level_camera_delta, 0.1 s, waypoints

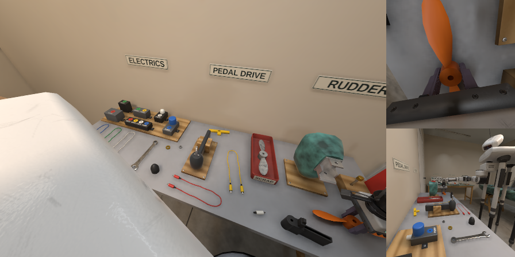R 563 584 166, 0 100 -1, 29 1 96, 39. Base. Camera 601, 0 64 77, 100 0 0

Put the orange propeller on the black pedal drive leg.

R500481500499499500490 B500500500
